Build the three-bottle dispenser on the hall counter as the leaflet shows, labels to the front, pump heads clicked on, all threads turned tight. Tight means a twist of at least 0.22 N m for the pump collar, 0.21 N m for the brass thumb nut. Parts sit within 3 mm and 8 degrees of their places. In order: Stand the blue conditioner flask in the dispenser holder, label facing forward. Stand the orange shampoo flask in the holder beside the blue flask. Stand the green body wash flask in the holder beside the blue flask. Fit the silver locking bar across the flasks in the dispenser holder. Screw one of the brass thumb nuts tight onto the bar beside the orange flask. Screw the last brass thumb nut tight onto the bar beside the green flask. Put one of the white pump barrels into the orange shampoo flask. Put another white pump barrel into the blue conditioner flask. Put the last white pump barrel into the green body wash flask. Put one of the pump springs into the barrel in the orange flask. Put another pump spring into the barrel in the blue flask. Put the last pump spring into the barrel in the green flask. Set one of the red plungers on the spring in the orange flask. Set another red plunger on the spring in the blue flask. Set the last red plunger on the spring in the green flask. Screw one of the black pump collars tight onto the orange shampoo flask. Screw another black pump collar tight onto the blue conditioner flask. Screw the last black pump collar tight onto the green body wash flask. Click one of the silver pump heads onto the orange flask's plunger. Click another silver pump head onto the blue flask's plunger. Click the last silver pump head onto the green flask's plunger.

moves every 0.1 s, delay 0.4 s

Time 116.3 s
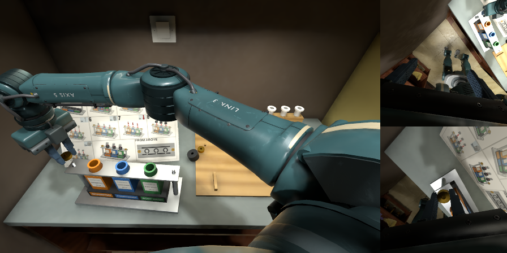C541 R413598328499600500543500590026e489542322 L405504255500600499582501557110e403479186 E465541

R501503499
R500503500
R500503500
R500504500
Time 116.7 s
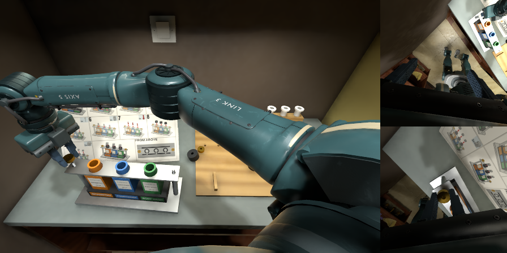C541 R415599326499600500543500590026e491543323 L405504255500600499582501557110e403479186 E465541

R500505500
R500506500
R500500500
hold
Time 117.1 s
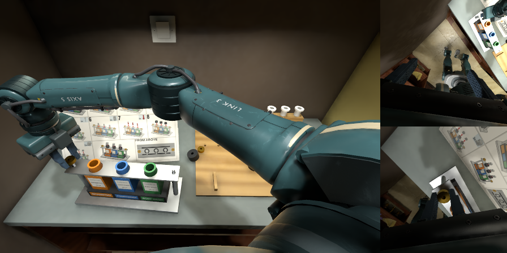C541 R415600326499600500543500591026e491544324 L405504255500600499582501557110e403479186 E465541

hold
hold
hold
hold
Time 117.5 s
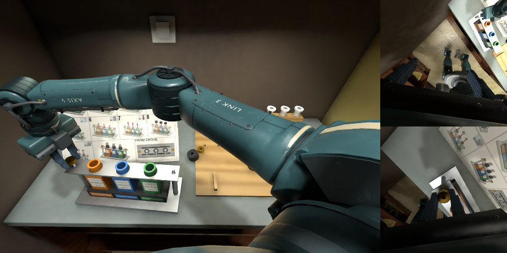C541 R415600326499600501543500591026e491543324 L405504255500600500582501557110e403479186 E465541

hold
R500498500
R500497500
hold
R501499500
R501501500
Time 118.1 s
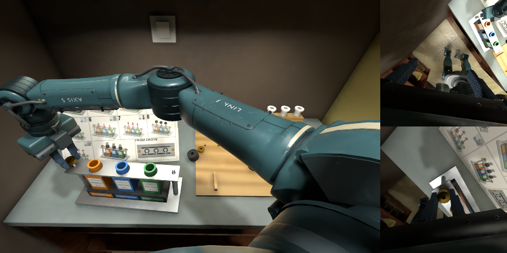C541 R415600326499600500543500590026e491543324 L405504255500600499582501557110e403479186 E465541

R500503501
R500505501
R500506500
R500507500
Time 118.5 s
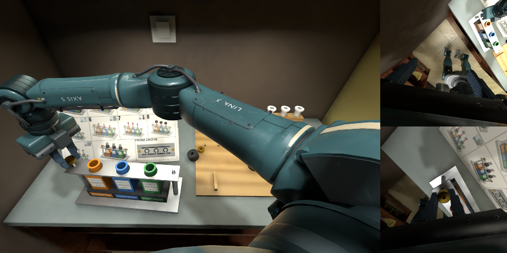C541 R416600326499600500543500591026e492543324 L405504255500600499582501557110e403479186 E465541

R500500500
hold
hold
hold
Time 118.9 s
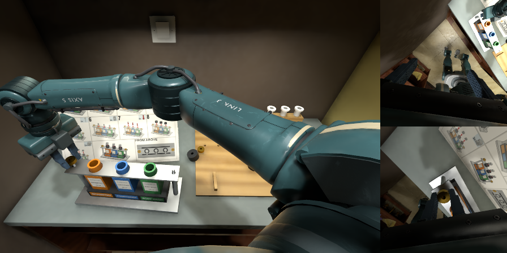C541 R415601327499600501543500590026e491544324 L405504255499600500582501557110e403479186 E465541

hold
hold
R500499500
R500498500
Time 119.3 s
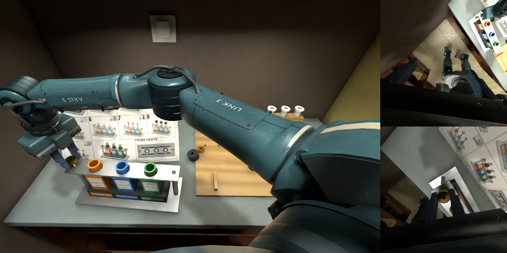C541 R416601326499600500543500590026e492543324 L405504255500600499582501557110e403479185 E465541

R500497500
R499498500
R498500500
R498502500
R499504500
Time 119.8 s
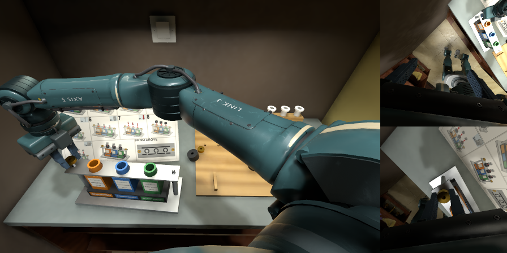C541 R416600326499600500543500591026e492543324 L405504255500600499582501557110e403479186 E465541

R500505500
R500506500
R500500500
hold
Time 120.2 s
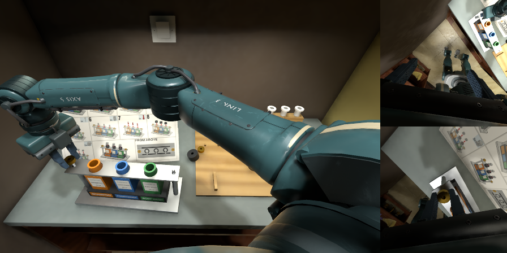C541 R415601326499600500543500590026e491544323 L405504255500600499582501557110e403479186 E465541

hold
hold
hold
hold
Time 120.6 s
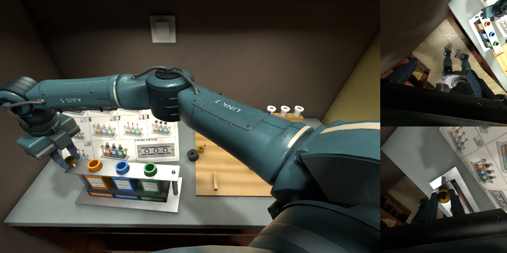C541 R415600326499600500543500590026e491543323 L405504255500600499582501557110e403479185 E465541

R500499500
R500498500
R501497500
R503498499
R503500499
R502502500
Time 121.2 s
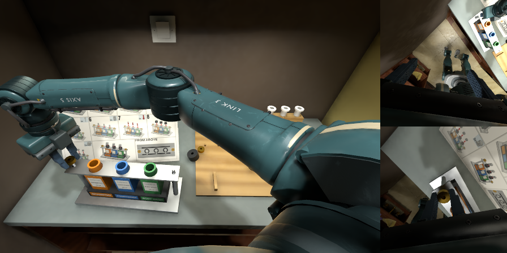C541 R415600326499600500543500590026e491543323 L405504255500600499582501557110e403479186 E465541

R501503500
R500505500
R500506500
R500500500
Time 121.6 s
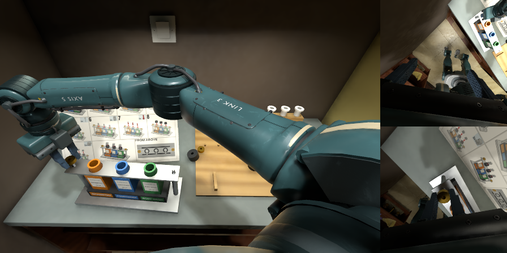C541 R416600326499600500543500590026e492543324 L405504255500600499582501557110e403479186 E465541

hold
hold
hold
hold
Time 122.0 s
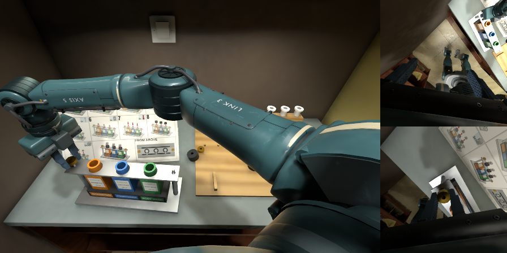C541 R416601326499600501543500590026e492544324 L405504255499600500582501557110e403479186 E465541

hold
hold
R500498500
R500497500
R499497501
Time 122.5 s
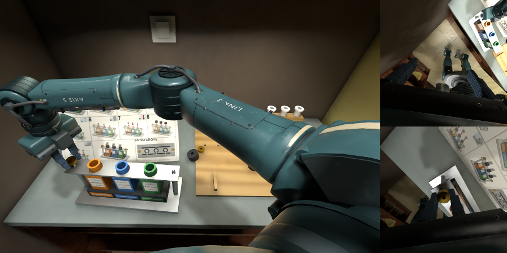C541 R416601326499600500543500590026e492543324 L405504255500600499582501557110e403479186 E465541

R498499503
R498501502
R499503501
R499504500
R500505500
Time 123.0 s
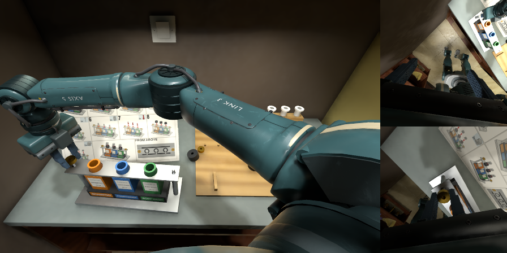C541 R416600327499600500542500591026e492543324 L405504255500600499582501557110e403479186 E465541

R500506500
R500507500
R500506500
R500506500
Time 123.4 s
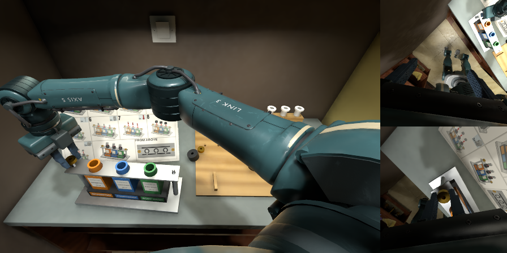C541 R415601327499600500543500590026e491544323 L405504255500600499582501557110e403479186 E465541

R500500500
hold
hold
hold
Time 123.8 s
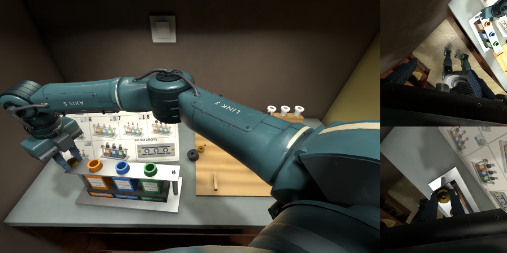C541 R415603327499600500543500590026e491545323 L405504255500600500582501557110e403479186 E465541

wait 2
R500500500500523500500
R500500500500547500500
R500500500500559501500
R500500500500560501500
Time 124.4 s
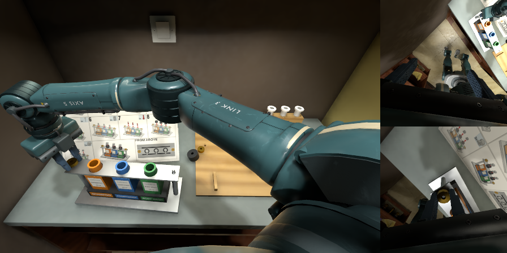C541 R415603327499600500543500590026e491545323 L405504255500600500582501557110e403479186 E465541

R500500500500559501500
R500500500500559501500
R500500499500560501500
R500500499500559501500
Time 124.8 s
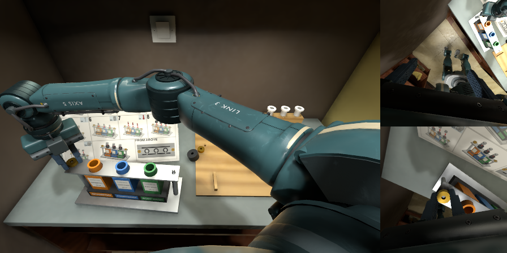C541 R415603327499600500588500548026e491545323 L405504255500600499582501557110e403479186 E465541

R500500499500559501500
R500500499500559501500
R500500499500560501500
R500500499500560501500
